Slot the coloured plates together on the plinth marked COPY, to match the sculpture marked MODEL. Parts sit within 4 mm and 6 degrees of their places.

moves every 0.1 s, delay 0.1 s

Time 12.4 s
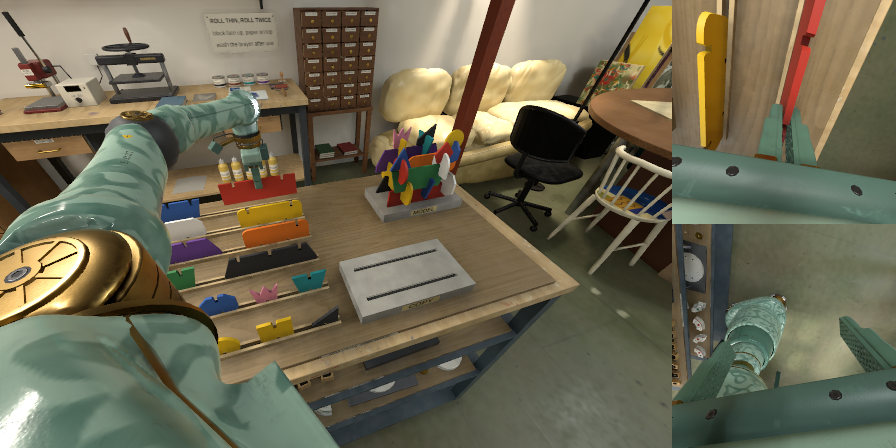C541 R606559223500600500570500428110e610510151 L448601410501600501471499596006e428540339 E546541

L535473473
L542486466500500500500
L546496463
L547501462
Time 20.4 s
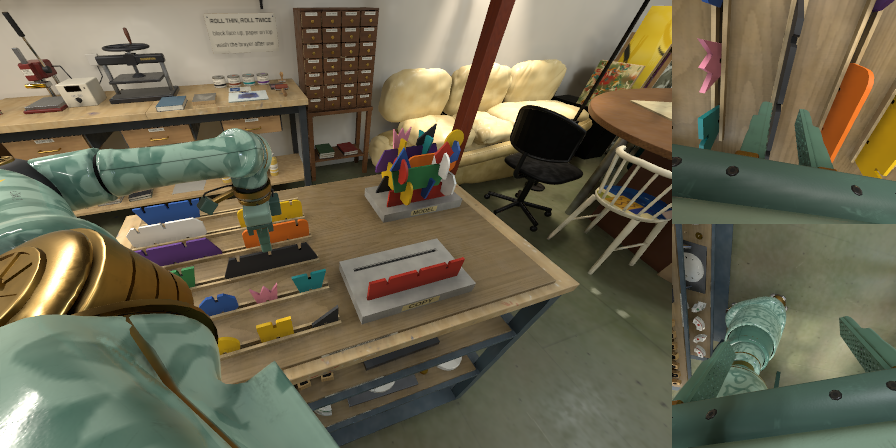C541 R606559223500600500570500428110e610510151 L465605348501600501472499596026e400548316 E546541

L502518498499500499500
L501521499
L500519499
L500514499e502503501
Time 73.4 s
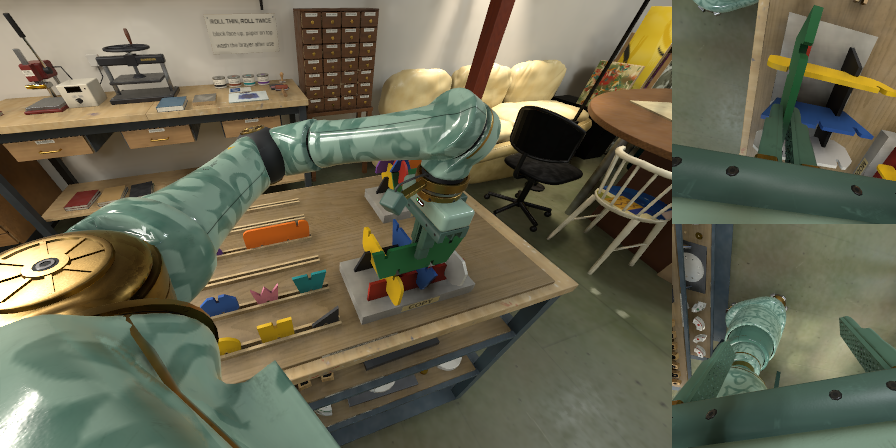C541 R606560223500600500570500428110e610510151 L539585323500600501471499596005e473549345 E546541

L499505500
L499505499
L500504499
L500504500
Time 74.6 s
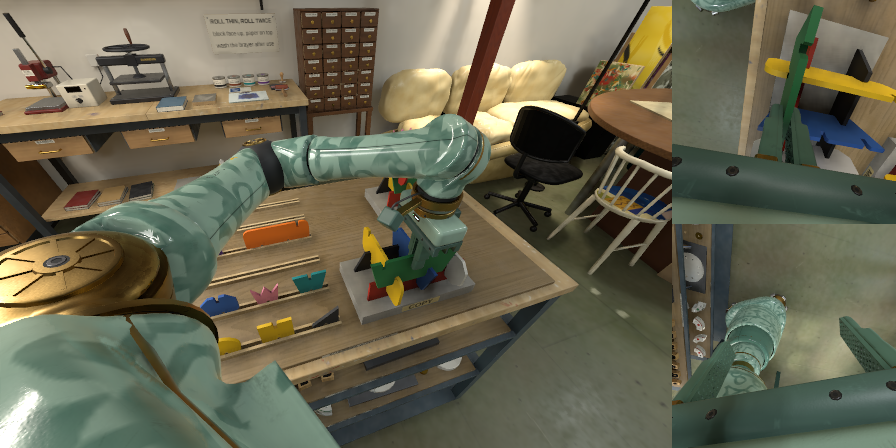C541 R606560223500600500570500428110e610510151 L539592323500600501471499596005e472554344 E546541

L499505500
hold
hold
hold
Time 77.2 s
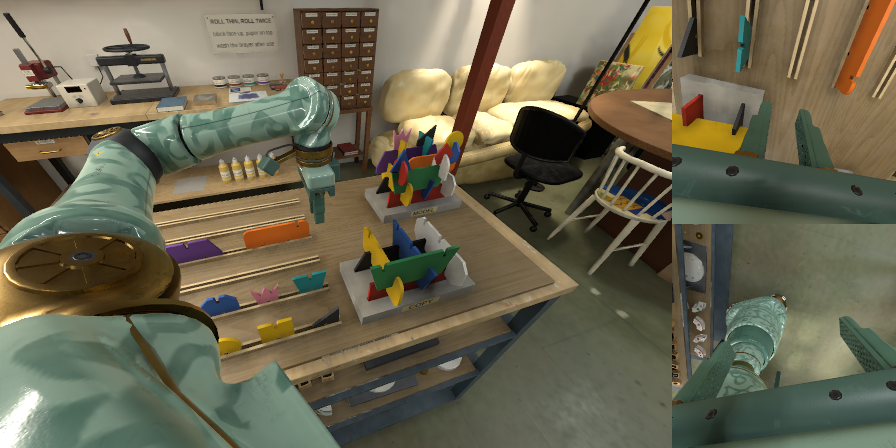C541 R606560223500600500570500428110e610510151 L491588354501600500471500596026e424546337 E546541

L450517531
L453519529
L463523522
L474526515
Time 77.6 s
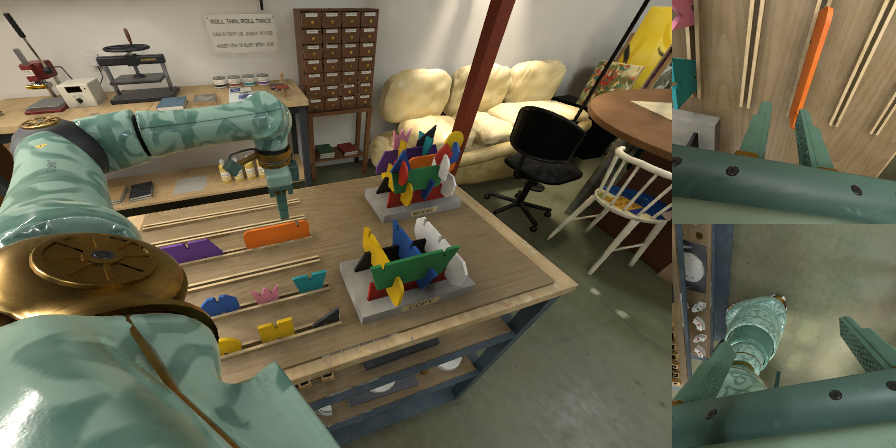C541 R606560223500600500570500428110e610510151 L469598368501600500471500596026e410539327 E546541

L486525508
L495519503
L499509500
hold
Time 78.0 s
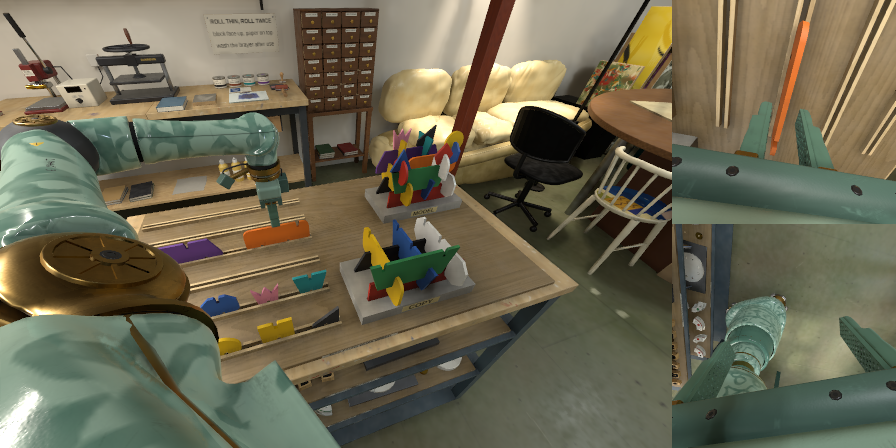C541 R606560223500600500570500428110e610510151 L465606370501600500471500596026e409539327 E546541

hold
hold
L500500500
L500503500500500499497
L500508500500500500500
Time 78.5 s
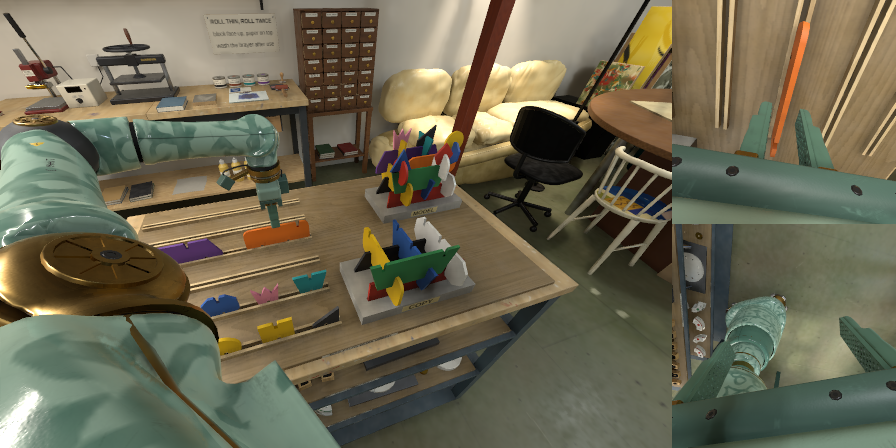C541 R606560223500600500570500428110e610510151 L465606370501600500471500596026e409539327 E546541

L499513501
L500518501
L500519500501500500497
L500515500
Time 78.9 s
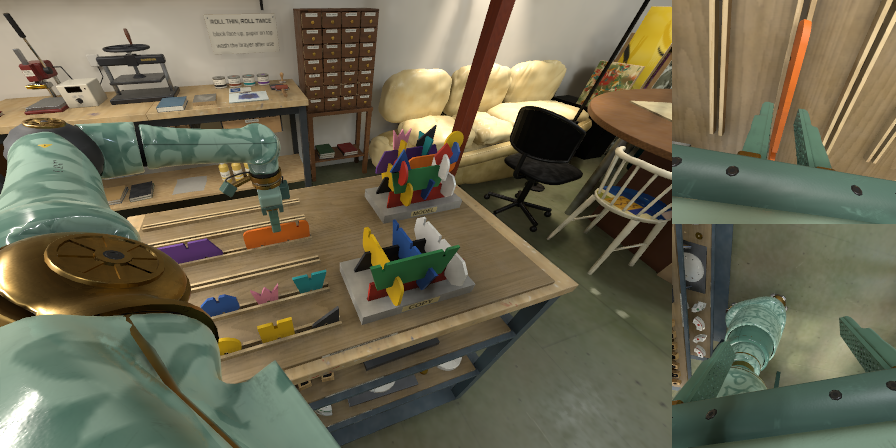C541 R606560223500600500570500428110e610510151 L465613371501600500471500596020e410540328 E546541

L499509499500500500500
hold
hold
L500499500500500500480
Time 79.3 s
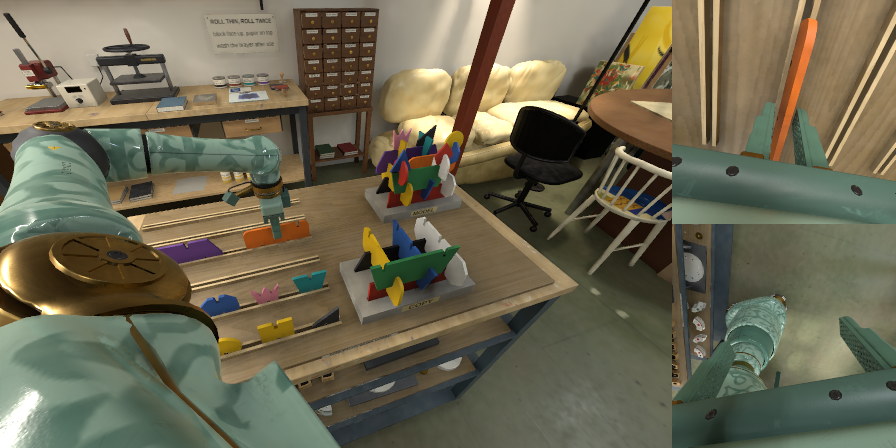C541 R606560223500600500570500428110e610510151 L465616371501600501471500596020e410541328 E546541

hold
hold
hold
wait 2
L500492500
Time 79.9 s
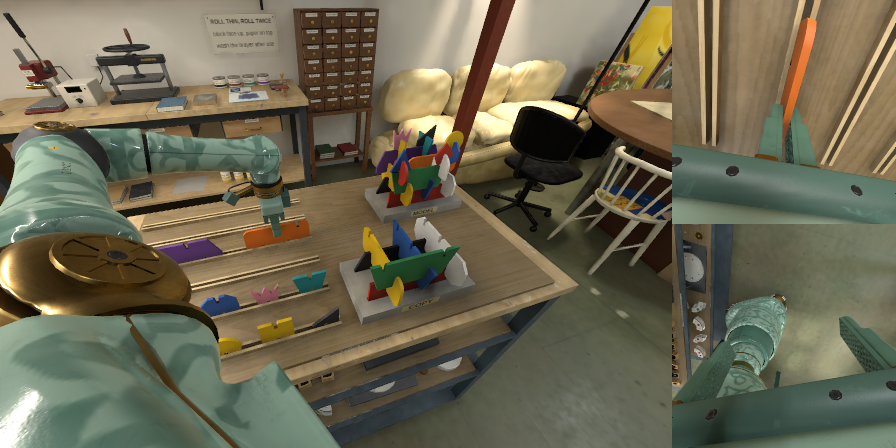C541 R606560223500600500570500428110e610510151 L465616371501600501471500596005e410541328 E546541

L501483500
L502472499
L504463498
L513456496
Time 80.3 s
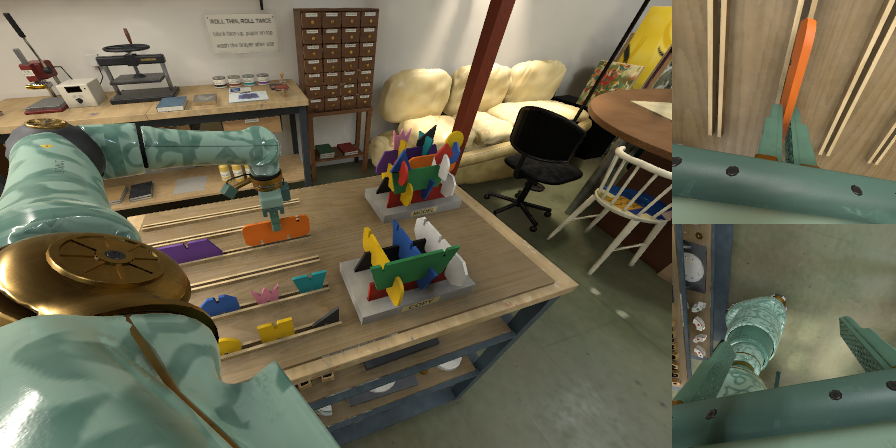C541 R606560223500600500570500428110e610510151 L466609371501600501471499596005e410540327 E546541

L524456493
L536463490
L545471486
L550481485
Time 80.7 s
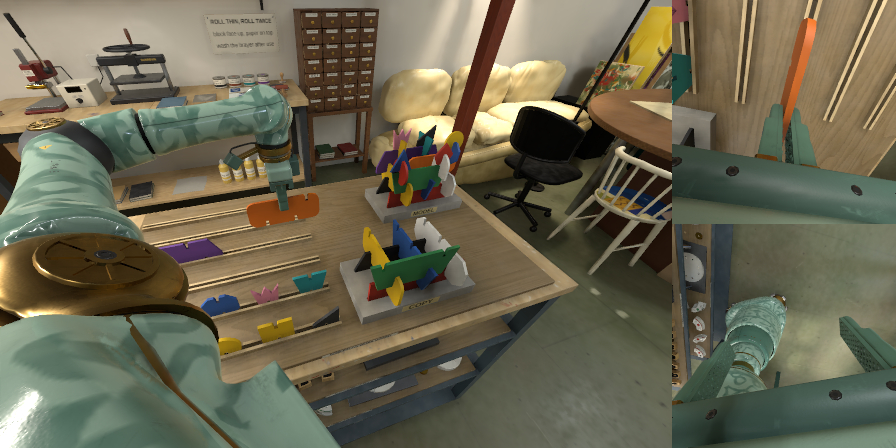C541 R606560223500600500570500428110e610510151 L478590367501600501471499596005e417544333 E546541

L553487484e541516523
L554490484e543510521
L554490484
L553490483
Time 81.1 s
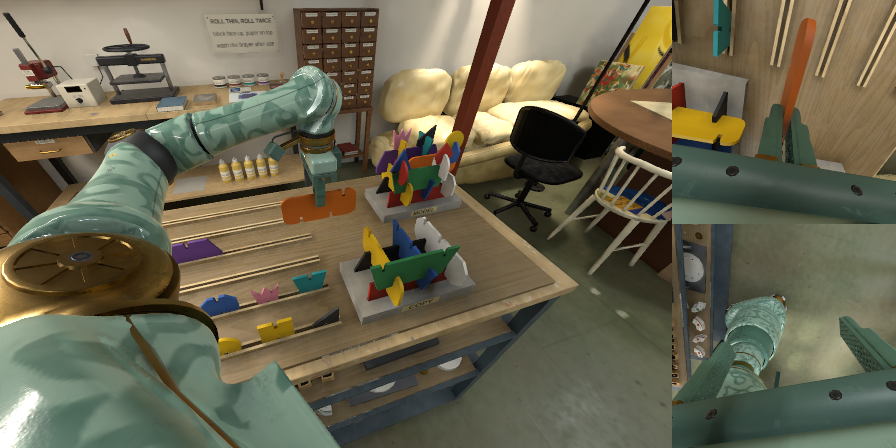C541 R606560223500600500570500428110e610510151 L500584360500600501471499596005e436548342 E546541

L554489483
L553489483
L554490483
L553490483
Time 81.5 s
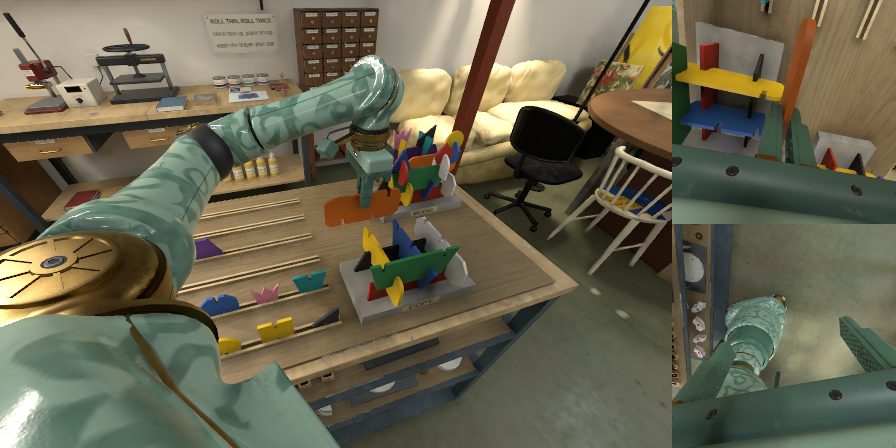C541 R606560223500600500570500428110e610510151 L520580354500600501471499596005e452547345 E546541

L552490483e551496498
L549491484
L544495486
L534505489
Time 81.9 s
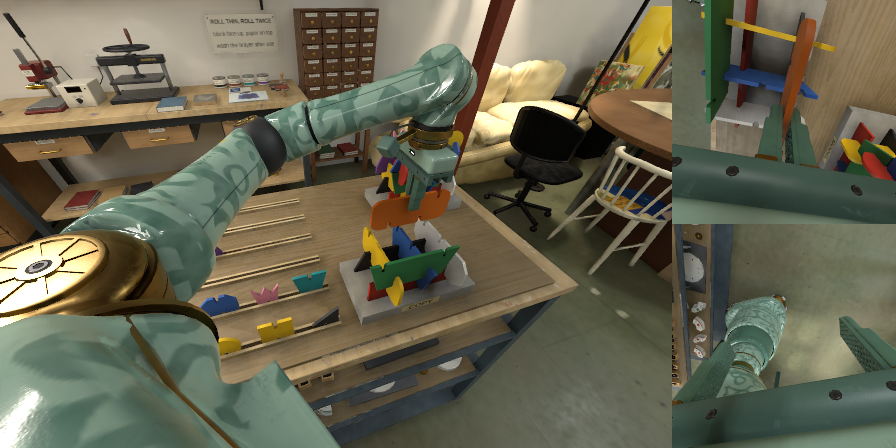C541 R606560223500600500570500428110e610510151 L545576346500600501471499596005e479544344 E546541

L522516493
L510518497
L502514499
L499507500
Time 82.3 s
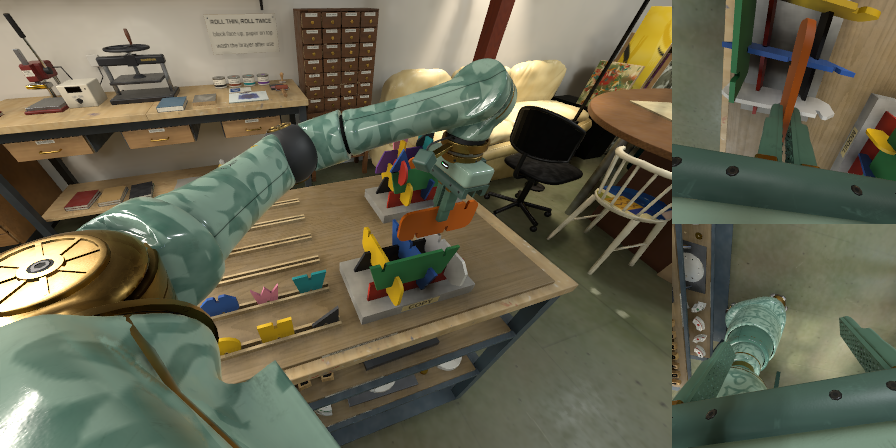C541 R606560223500600500570500428110e610510151 L554581344500600501471499596005e485547342 E546541

hold
hold
L500500500
L500502500
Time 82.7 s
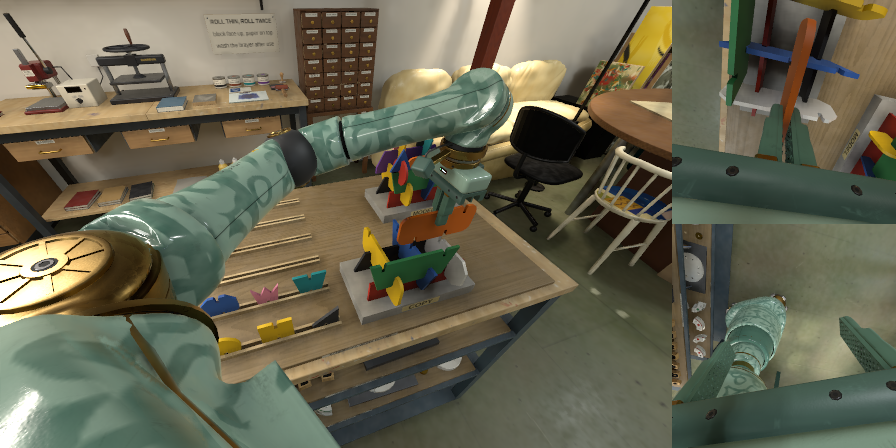C541 R606560223500600500570500428110e610510151 L554582344501600501471499596005e484549342 E546541

L500504500
L500505500
L499504500
L499504500
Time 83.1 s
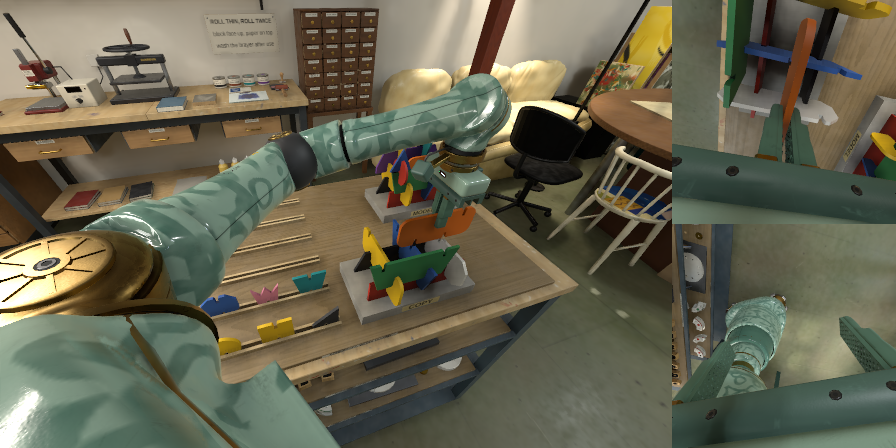C541 R606560223500600500570500428110e610510151 L554585344500600501471499596005e484550342 E546541

L499504500
L500505499
L500505499
L500505500e501507499
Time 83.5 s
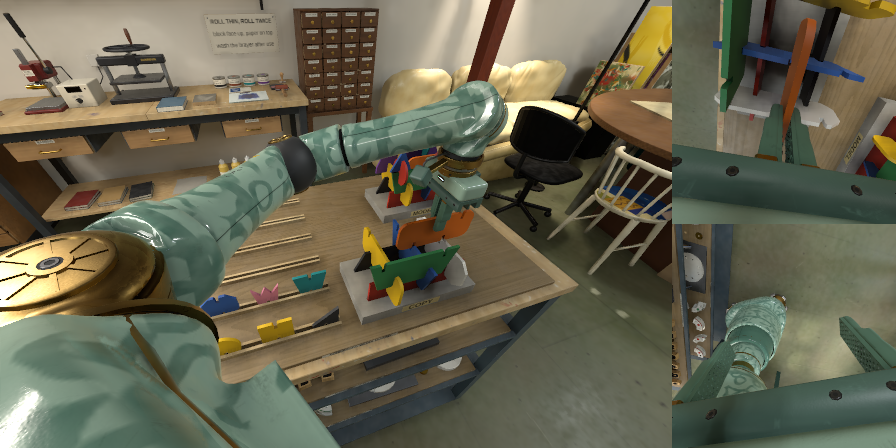C541 R606560223500600500570500428110e610510151 L554587344500600501471499596005e484552342 E546541

L499504500e501507499
L499505500
L500505499
L500504499
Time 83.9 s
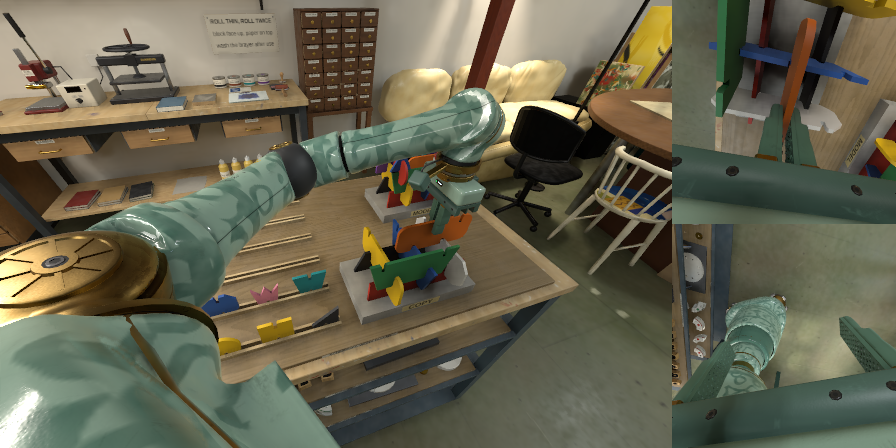C541 R606560223500600500570500428110e610510151 L554589344501600501471499596005e484554341 E546541

L500504500
L499505500
L499505500
L499505500
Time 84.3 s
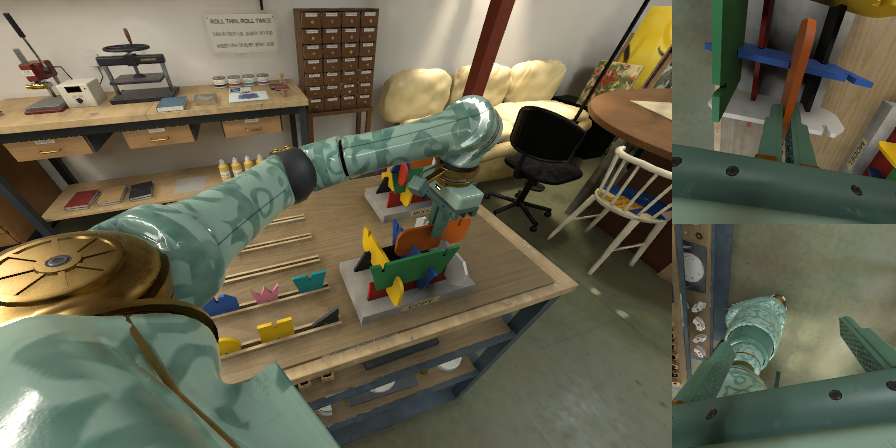C541 R606560223500600500570500428110e610510151 L554591344501600501471499596005e484556341 E546541

L500504500
L500502500
hold
hold
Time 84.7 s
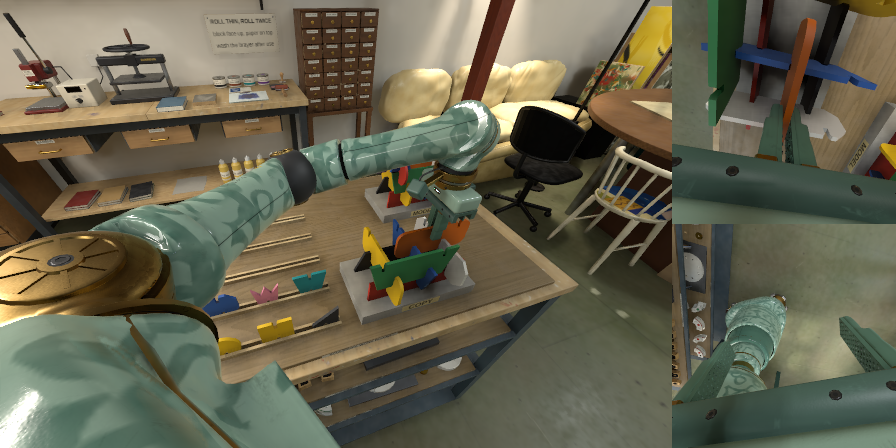C541 R606560223500600500570500428110e610510151 L554592344501600501471499596005e484557341 E546541

L500500500500500500521
hold
hold
L499499499
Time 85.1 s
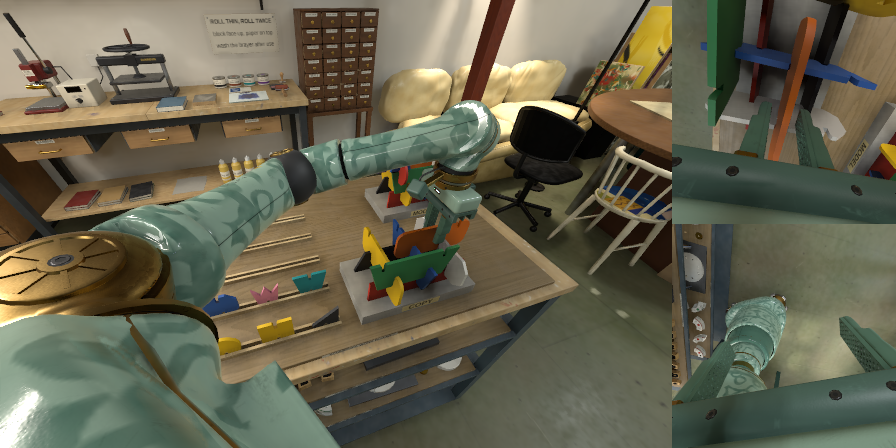C541 R606560223500600500570500428110e610510151 L554593344501600501471499596026e484557341 E546541

hold
hold
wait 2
L500491500
L500481500
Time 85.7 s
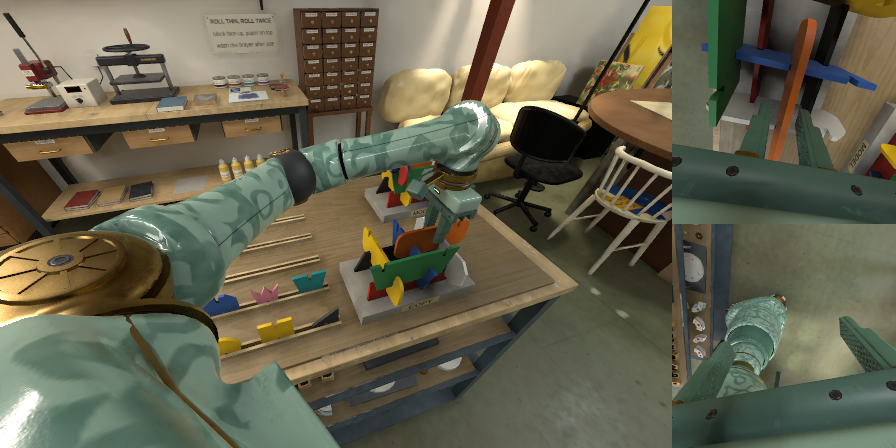C541 R606560223500600500570500428110e610510151 L554592344501600501471499596026e484557341 E546541

L498469500
L495461500
L484462501
L472471501
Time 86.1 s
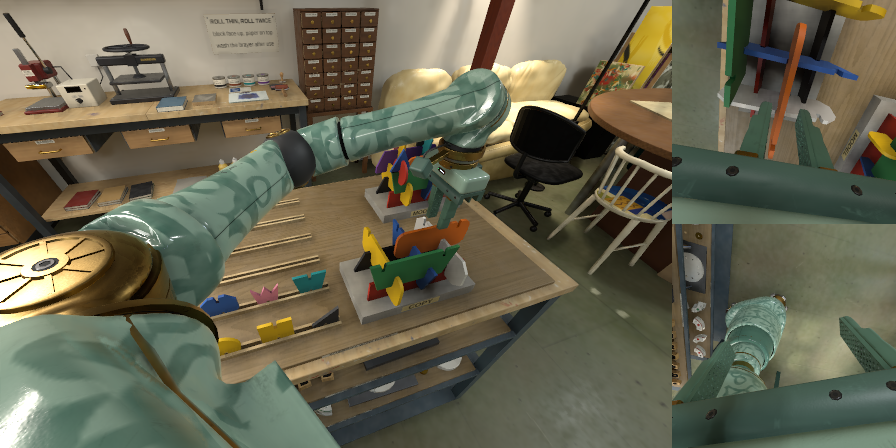C541 R606560223500600500570500428110e610510151 L553580344501600501471499596026e484547343 E546541

L457485503
L446499503
L440509503
L438512503
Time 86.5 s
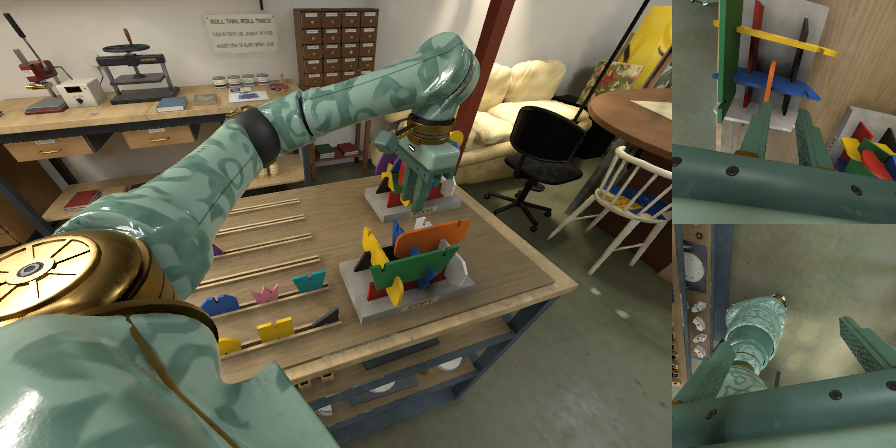C541 R606560223500600500570500428110e610510151 L533574345501600501471499596026e460542346 E546541

L438513503
L437513503
L437513503
L437513504500500500500
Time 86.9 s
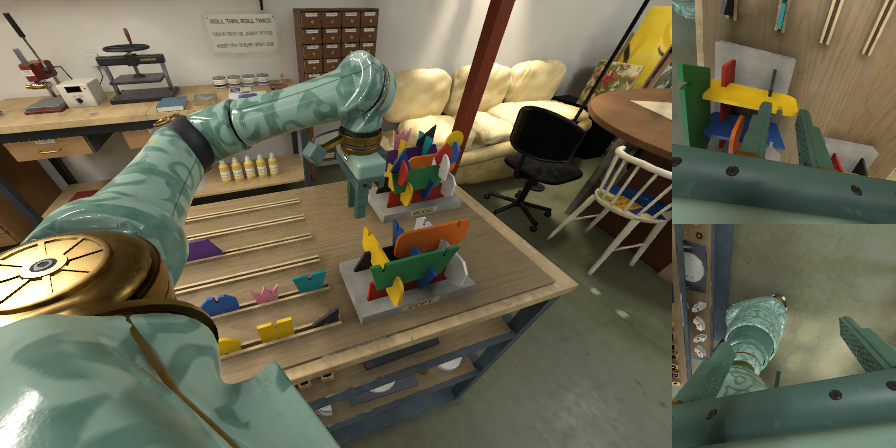C541 R606560223500600500570500428110e610510151 L506580346501600501471500596026e433544341 E546541

L437513504
L436513503500500501500
L437512503
L437512503
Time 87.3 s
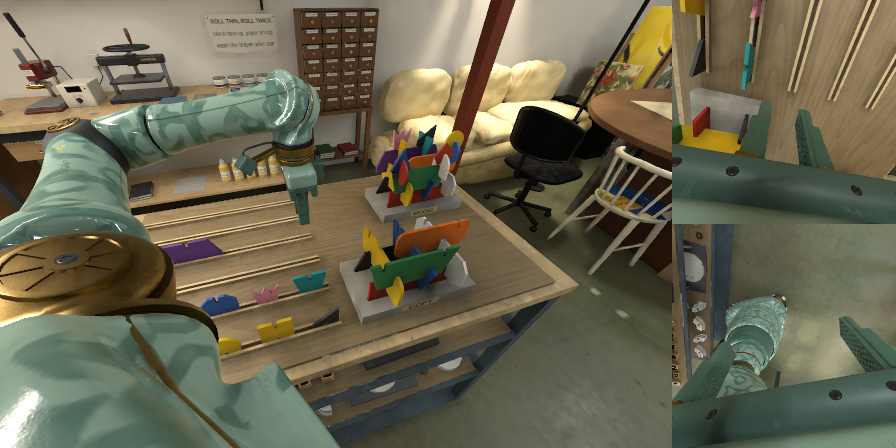C541 R606560223500600500570500428110e610510151 L483585348502600501471500596026e413540330 E546541

L438512503
L437512503e467486453
L438512503e473492455
L438512503e478497458
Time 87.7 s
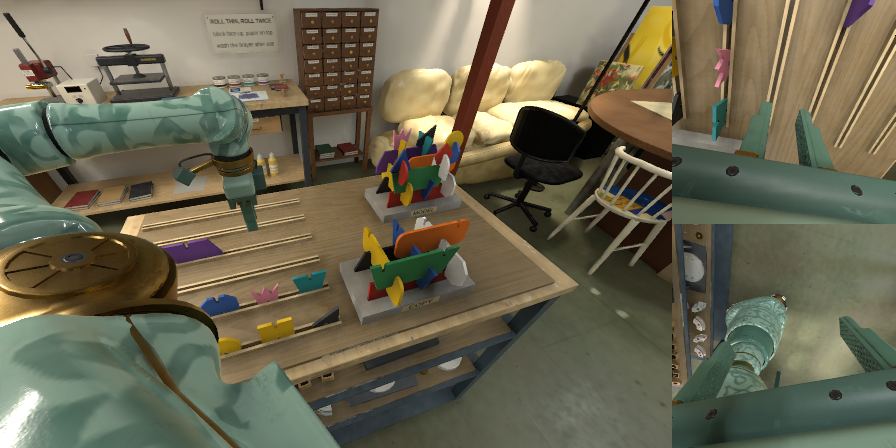C541 R606560223500600500570500428110e610510151 L453591350502600501471500596026e392531305 E546541

L438512503e483500462
L438512503e486503465
L439511502e489507469
L441511502
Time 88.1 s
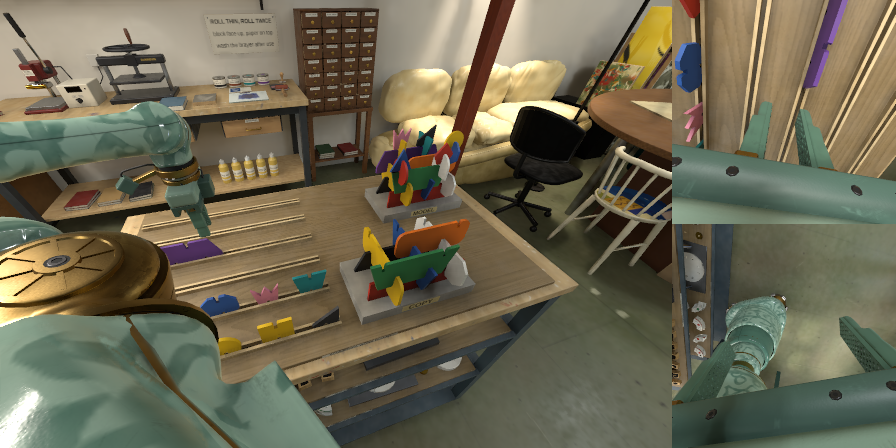C541 R606560223500600500570500428110e610510151 L426597351502600501471500596026e386533289 E546541

L449513502
L460514502
L477514501
L490514501e499509498
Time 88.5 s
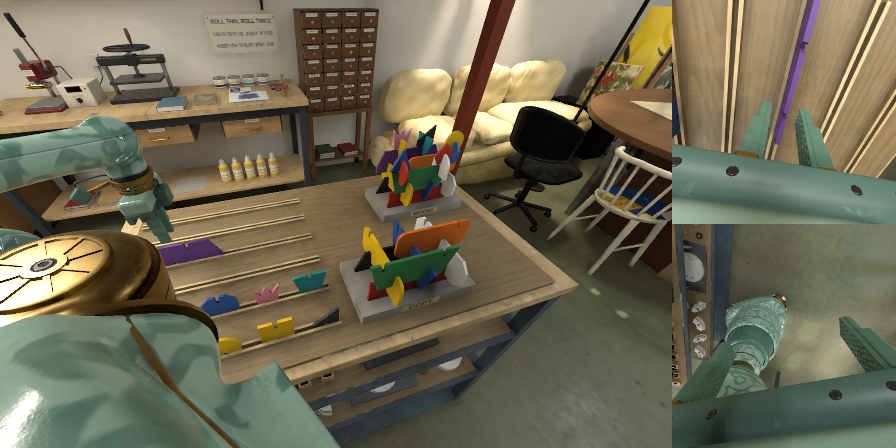C541 R606560223500600500570500428110e610510151 L406603352502600501471500596026e384536284 E546541

L497509500500500501500
hold
hold
hold
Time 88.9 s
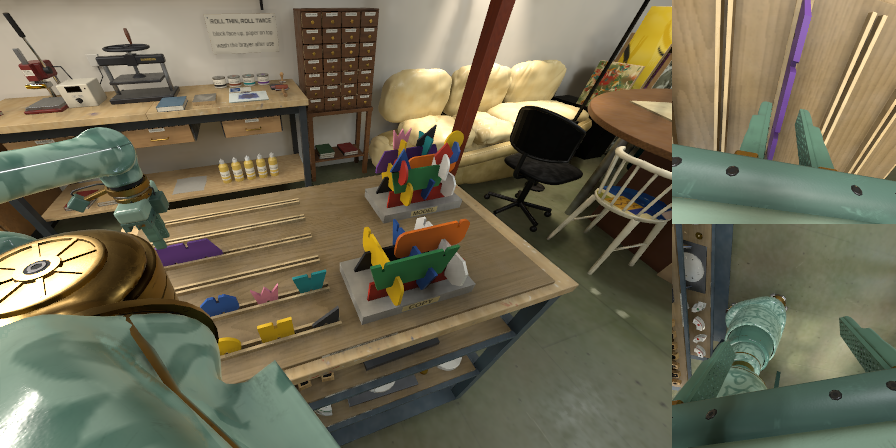C541 R606560223500600500570500428110e610510151 L405606352502600501471500596026e384537284 E546541

L500505500500500500497
L500511500500500500495
L500517500
L499521499
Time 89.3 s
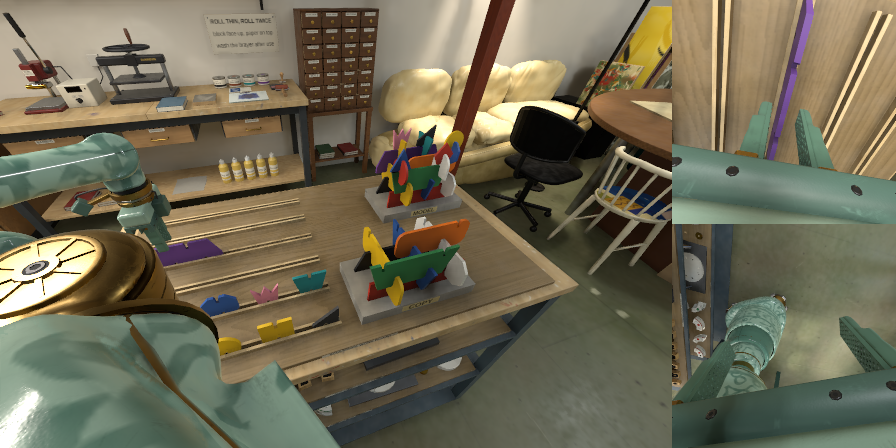C541 R606560223500600500570500428110e610510151 L405610352501600501471500596026e384538284 E546541

L500518499e500510501
L500512499
L500506500
hold
